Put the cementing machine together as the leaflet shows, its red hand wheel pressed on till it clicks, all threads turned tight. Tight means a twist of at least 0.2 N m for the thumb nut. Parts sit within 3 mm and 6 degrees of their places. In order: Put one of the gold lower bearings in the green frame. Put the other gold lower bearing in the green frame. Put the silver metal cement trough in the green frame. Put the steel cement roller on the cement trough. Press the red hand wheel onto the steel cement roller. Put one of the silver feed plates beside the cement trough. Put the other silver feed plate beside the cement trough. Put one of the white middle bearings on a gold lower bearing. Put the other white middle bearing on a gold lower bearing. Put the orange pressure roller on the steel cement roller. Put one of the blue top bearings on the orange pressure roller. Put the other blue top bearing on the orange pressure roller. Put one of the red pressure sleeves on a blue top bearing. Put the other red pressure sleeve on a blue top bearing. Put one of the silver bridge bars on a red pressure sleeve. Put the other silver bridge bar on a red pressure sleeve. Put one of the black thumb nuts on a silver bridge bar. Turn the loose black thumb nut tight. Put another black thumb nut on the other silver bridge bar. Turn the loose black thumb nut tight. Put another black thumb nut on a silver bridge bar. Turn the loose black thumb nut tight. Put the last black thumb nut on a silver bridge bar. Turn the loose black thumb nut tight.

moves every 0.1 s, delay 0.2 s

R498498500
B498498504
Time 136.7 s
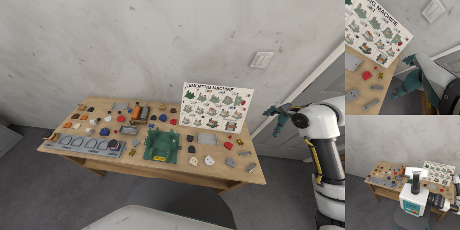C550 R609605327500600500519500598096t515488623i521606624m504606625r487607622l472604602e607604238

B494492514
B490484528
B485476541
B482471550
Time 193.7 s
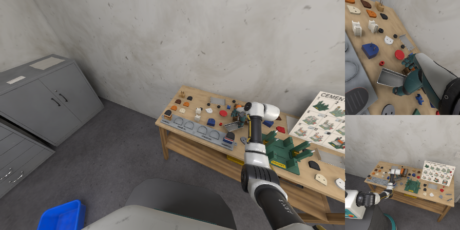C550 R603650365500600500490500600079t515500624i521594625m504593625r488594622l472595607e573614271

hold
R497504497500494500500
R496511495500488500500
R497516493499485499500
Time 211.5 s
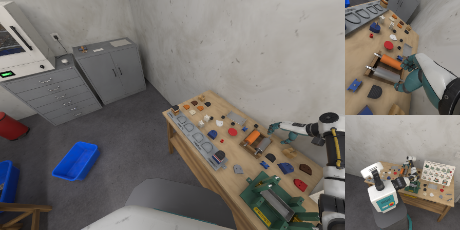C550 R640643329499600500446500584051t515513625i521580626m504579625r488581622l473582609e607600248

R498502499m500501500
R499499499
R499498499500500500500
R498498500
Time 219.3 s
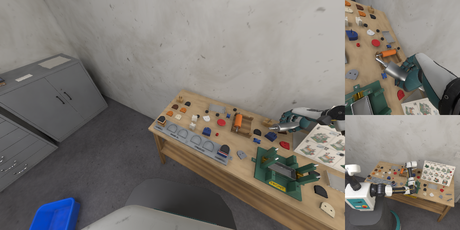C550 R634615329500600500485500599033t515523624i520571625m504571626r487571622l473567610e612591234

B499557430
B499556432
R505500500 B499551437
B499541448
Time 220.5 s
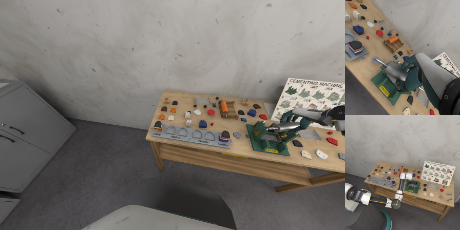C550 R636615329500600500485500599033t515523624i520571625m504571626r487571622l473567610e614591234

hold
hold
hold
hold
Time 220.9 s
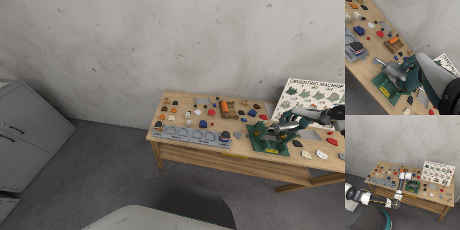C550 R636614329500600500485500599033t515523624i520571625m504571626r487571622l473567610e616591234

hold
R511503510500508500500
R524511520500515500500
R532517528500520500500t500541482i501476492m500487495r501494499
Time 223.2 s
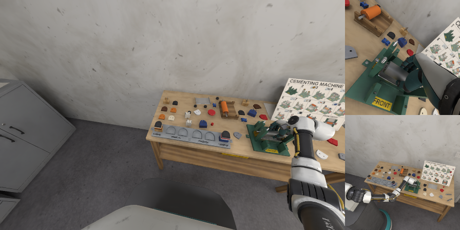C550 R652653342500600500518500598033t514523624i522570625m504571626r487571622l472566609e598605256

R498501500501500501500
R498502499
R499501498
R499502498t504542482i499477493r501493498
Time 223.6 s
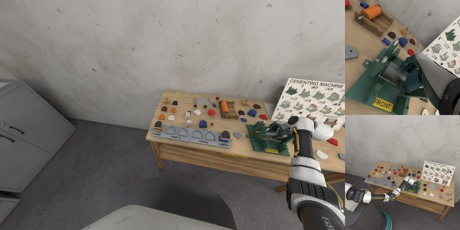C550 R652654343499600501518500598033t514523624i522570625m504571626r487571622l472566609e598605257

R498502499
R499502500
R499501499
R499501499
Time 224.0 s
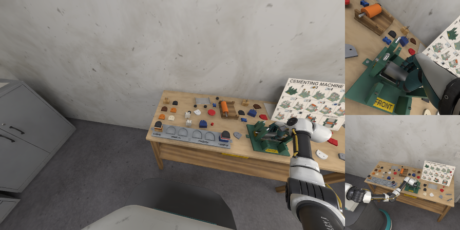C550 R652657342499600501518500598033t515523624i522571626m504571626r488571622l472566609e598605257

hold
R498496499
hold
hold
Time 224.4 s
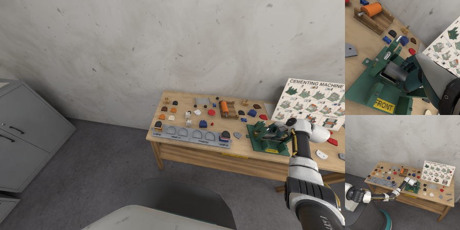C550 R652658343499600500518500598033t515522624i522570626m504571625r488571622l473566609e598605258

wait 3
R498498498t503537486i499480494m501489496r500495499
Rt501516496i500492498m500495499r500498499
Rt500499500i500501500m500501500r500501500l500501500
Rt500497500i500503500m500503500r500503500l500503500
Rt500496500i500504500m500505500r500505500l500505500
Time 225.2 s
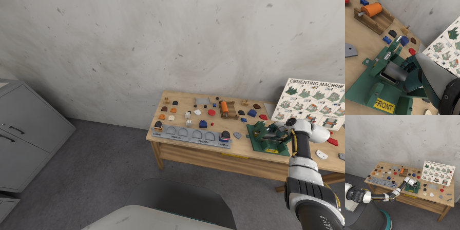C550 R652658343499600501518499598035t515521624i522571626m504572626r488572622l473566609e598605258

Rt500490499i500509499m500510499r500508500l500510500
R499498499t500493500m500507500r500506500l500512500
Rt500497500i499503500m500502500r500503500
Rl500505500
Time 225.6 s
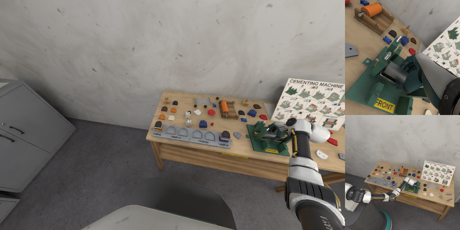C550 R652658343499600501518500598052t515513624i522580625m504580625r488579622l473576609e598605258

Rt500502500r500499500
R499497499i500499500
R499491499t500501500i500499500
R499482499
R498472499
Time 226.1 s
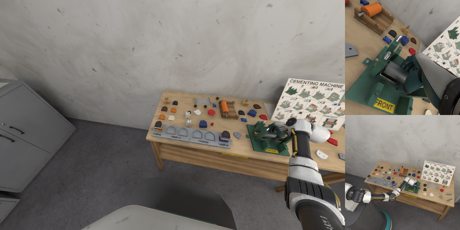C550 R652657343499600501518500598050t515514624i521579625m504579626r488579622l473581609e598605258

R498464499
R498455499
R499447498
R499442499
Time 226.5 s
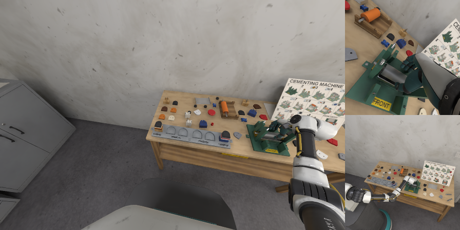C550 R652647343499600501518500598049t515515624i521578625m504579626r488579622l473581609e601604256

R499442499
R498458499
R499478499
hold
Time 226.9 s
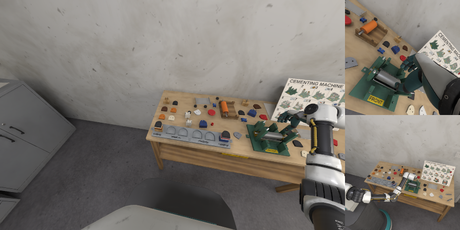C550 R652626343499600501518499598049t515515624i521578625m504579626r488579622l473581609e605598256

hold
hold
R498498499i500501500
Rt500495501i499506501m500491496r500497499
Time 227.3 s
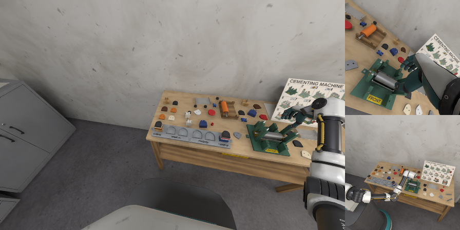C550 R652624343499600501518500598049t515515624i521578625m504579626r488579622l473581609e605598256

Rt500486501i497516501m501474482r500479490l502488499
Rt500478500i495520500m502467462r502464470l505469488
Rt500478498i495520497m502475457r502467453l506460467
Ri497512497m501491472r502483456l504472456
Rm501497488l502488465
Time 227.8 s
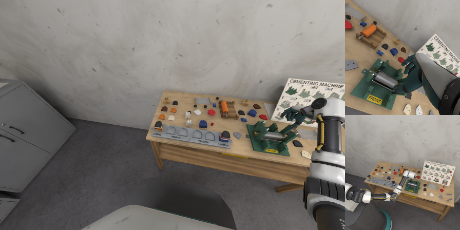C550 R652624343499600501518500598060t515498625i517597626m505548598r488549603l476558603e605598256

Rm500499494l501499482
Rm500500495
R492498504500498499500t500509501i500490501r500500499l500501497
R475498515502492495500t500511501i500488501
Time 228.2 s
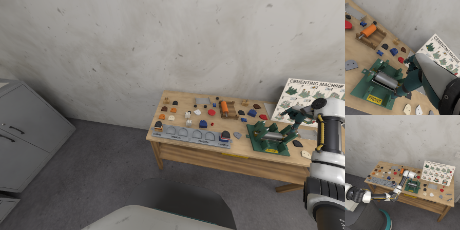C550 R652624342499600501518500598070t515488623i515604624m506543576r490540567l479538562e605598256

R459498525503486490500t500508501i500494501
R451498530504484488500t500505500i500497500
R450498531504483488500t500507501i500494501r500500499l501500499
R451499530505483488500t500502500i500499500r501500500l501500500
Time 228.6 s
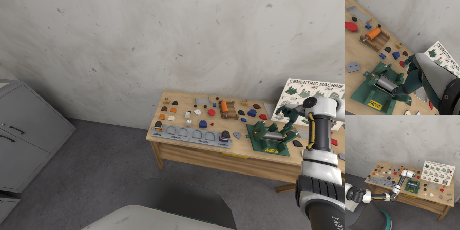C550 R642624349507600503506496600056t515498624i515595626m506544574r490540566l478539560e598603261

R452500530505483488500t500510501i500492501m500500499r500500499l501500499
R453503529504483488500t500499499i500502499m501500500r500500501l500499500
R453506529504483489500t500509500i500493500m500500499r500500499l500500499
R451510530504483488500t500495499i500505499m500500501r500500501l500500501
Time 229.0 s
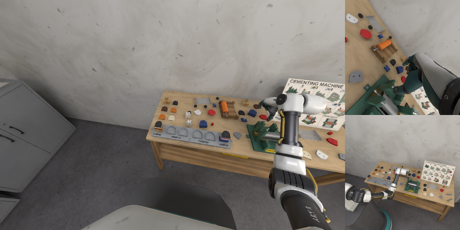C550 R625624362521597512482491598047t515505625i515589627m506544574r490540566l479539559e586609268

R451514530505483488500t500496500
R451519530505483488500
R452523530504483489500
R452527530504484489500
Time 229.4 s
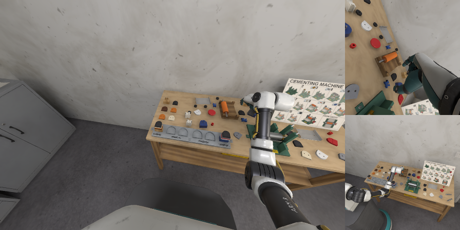C550 R607629374532592524459491591050t515503625i515592626m506544574r490540566l479539560e570613275

R453527529505484489500
R454529528505484488500
R457526526504485489500
R462523523503487491500
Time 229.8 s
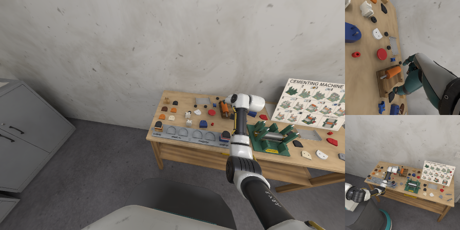C550 R590640386539585536439494579052t515501625i515592626m506544575r490540567l479539560e557613280

R470518518503489493500
R478513512503492494500
R485508508502494496500
R491503504
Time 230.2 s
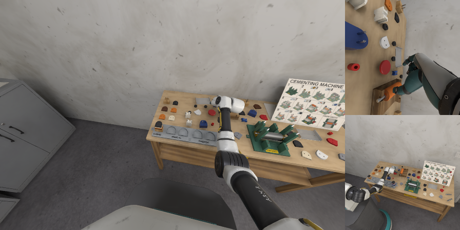C550 R577649395541579546427499568052t515501625i515592626m506544575r490540567l479539560e550610284

hold
hold
hold
hold
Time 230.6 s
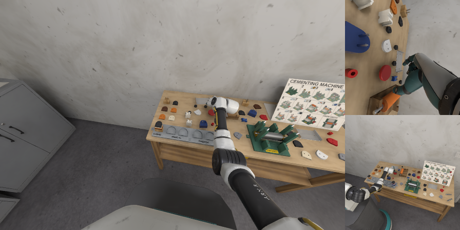C550 R574650397541577549424500565052t515501625i515592626m506544575r490540567l479539560e549609285

R500513500
R501527501501500499500
R501532500
R500525500
R499518499
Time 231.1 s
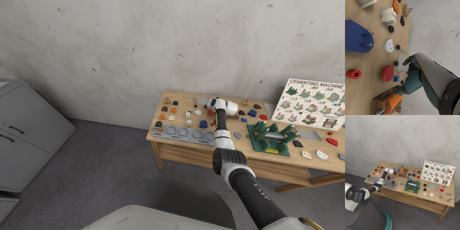C550 R575657398542577549424500565052t515501625i515592626m506544575r490540567l479539560e550608286

R499514499
R499508499
hold
hold
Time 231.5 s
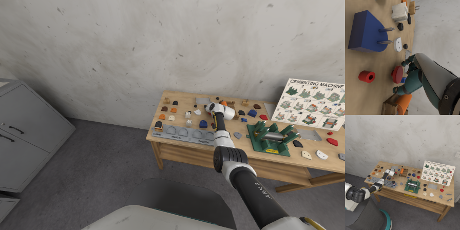C550 R575665398542576549424500565052t515501625i515592626m506544575r490540567l479539560e551607287

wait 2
Rt500511500i500489500
hold
Rt500511500i500489500
Rt500510500i500489500
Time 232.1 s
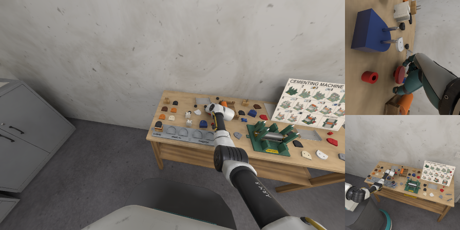C550 R575666398542576549424500565045t515506625i515587626m506544575r490540567l479539560e551607287

Rt500509500i500499500
Rt500505499i500494499m500500499r500500499l500500499
Rt501512498i501486498m500500497r500500497l501500497
Rt501516497i502477496
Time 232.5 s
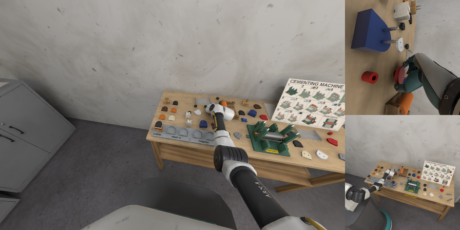C550 R575666398542576549424500565035t515513625i515582626m506544575r490540567l479539560e551607287

Rt501518498i502480497m500500497r500500497
Rt501521497i502478497m500500497r500500497l501500497
Rt501522497m500500497r500500497
Rm500500497r500500497
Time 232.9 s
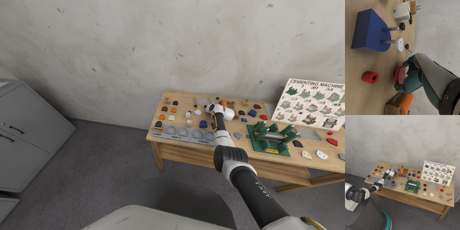C550 R575666398542576549424500565034t515513624i515579625m506544571r490540563l479539557e551607287

Ri502479496m500500497r500500497l500500498
R499496499
R499488499m500500497r500501497l500500498
R499478499
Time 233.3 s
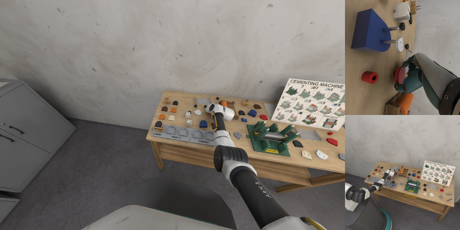C550 R575665398542576549424500565034t515513624i515579626m506544567r490540559l479539554e551607287

R498466496500500501500m500500497l500501498
R499460490499501502500
R500461479497504508500m500501498r499501499
R502467468495507513500
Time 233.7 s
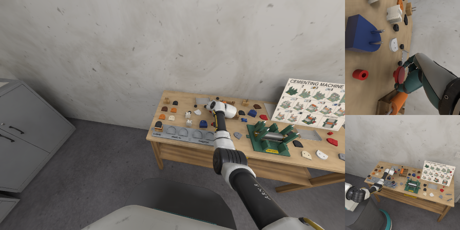C550 R575655396541577549424499565034t515513624i515579625m506544564r490541557l479540552e550610284

R503472460494509516500l500501499
R503475458494509517500r500501499
R503477457494510517500
R503477456493510518500
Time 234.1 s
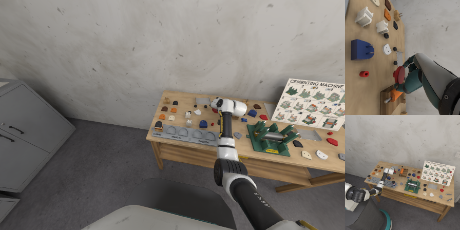C550 R575644383530586540432490573035t515513624i515579625m506545563r490542557l478541551e552618275

R503477456493509518500
R503476457493509517500
R503477457493509517500
R503477456493509518500
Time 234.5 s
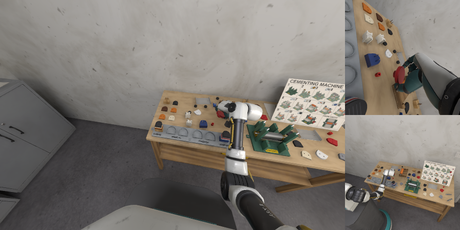C550 R576636366514594530445482582035t515513624i515579625m506545563r490542556l478541551e558623265

R503477455494509518500
R503477456494509518500
R503477456494509518500
R504478457493509517500
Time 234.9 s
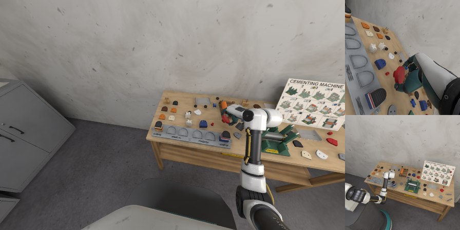C550 R577628349495597522460478589035t515513624i515579625m506545563r490542556l478541551e572625252

R503478458493509517500
R503480460494508516500
R500485471496505512500
hold
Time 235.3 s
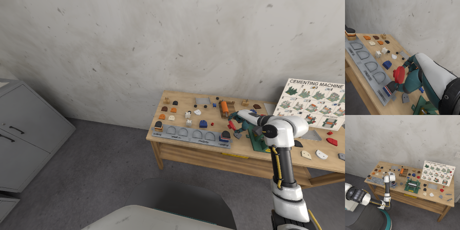C550 R577620333476596516476478595035t515513624i515579625m506545563r490542556l478541551e594618233

R498497497499501503500
hold
R499499501t500522496i503479496r500501500l500501500
hold
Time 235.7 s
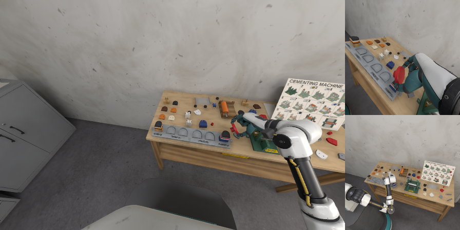C550 R577618329471595515479479596035t515513624i515579625m506545563r490542556l478541551e600612227

hold
hold
R499499501
hold
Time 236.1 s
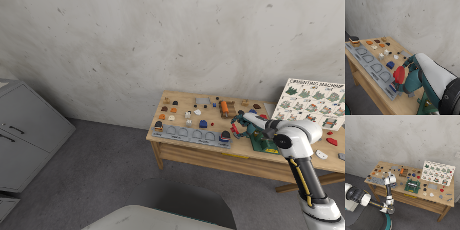C550 R577618329471594515480479596034t513513624i516579626m506545563r490543556l478542551e601612227

hold
hold
Rt503521497 B500499500
B501494500
B502487500
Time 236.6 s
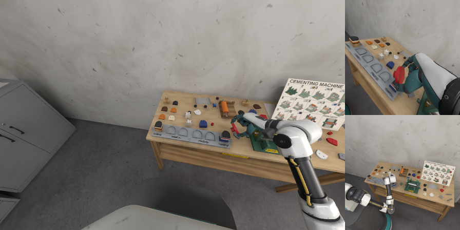C550 R577618329471595515479479596034t513513624i516579626m506545563r490543556l478542551e600612227

B504478501
B505469501
B507461501
B508455501
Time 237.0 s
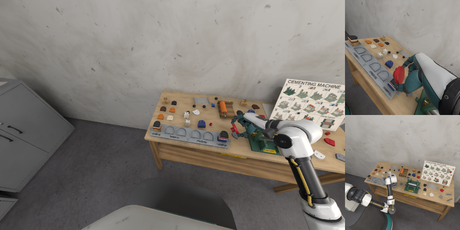C550 R578618329471595515479479596035t515512624i516579626m506545563r490543556l478542551e605612227

B509451502
B509447502
B509445501
B509443501
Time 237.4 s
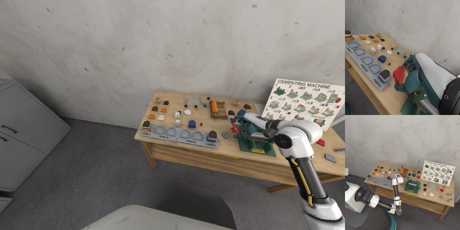C550 R578618329471594515480479596035t515512624i516579626m506545563r490543556l478542551e604612227

B510443502
R500499500 B509446502
B509448501
B508454501
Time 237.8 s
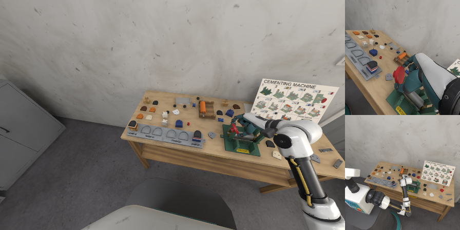C550 R577618329471594515480479596035t515512624i516579626m506545563r490543556l478542551e603612227

B507460501
B505466501
B504474501
Rt503522497 B503483501
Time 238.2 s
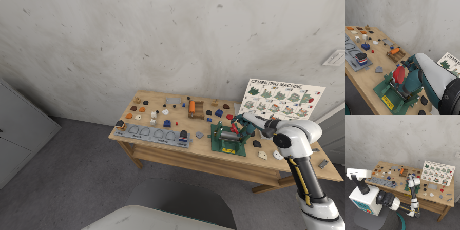C550 R577618329471594515479479596035t515512624i516579626m506545563r490543556l478542551e601613227

B502492500
hold
hold
hold
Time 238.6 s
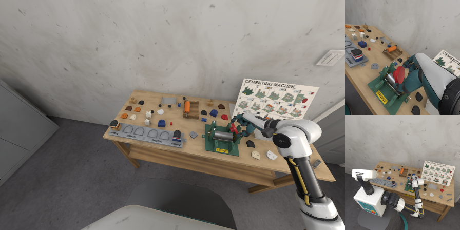C550 R576618329471594515479479596035t516512624i516579626m506545563r490543556l478542551e598613228

hold
hold
hold
hold
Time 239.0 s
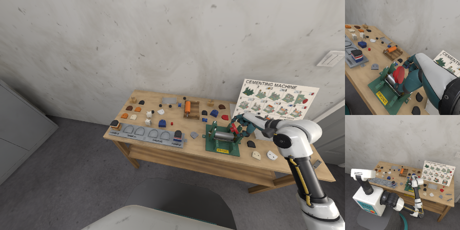C550 R577618329471595515479479596035t516512624i516579626m506545563r490543556l478542551e601612227

hold
hold
hold
hold
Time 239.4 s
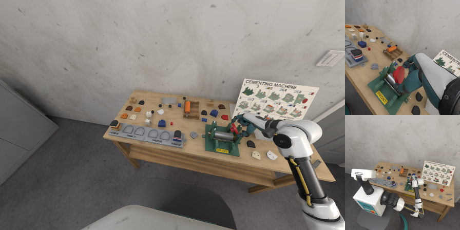C550 R577618329471595515479479596035t516512624i516579626m506545563r490543556l478542551e600612227

R515499502498503506500
R531500504495507512500
R543501505494509516500
R544502505494509517500
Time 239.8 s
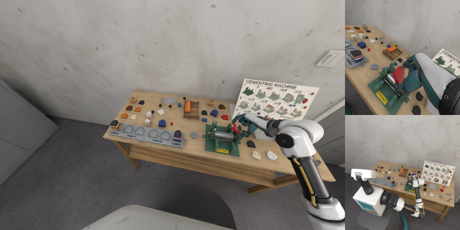C550 R582618330465593513484480597035t516512624i516579626m506545563r490543556l478542551e607606225

R542507505495509517500
R540514506495510517500
R539527505495509515500
R538538505495508514500
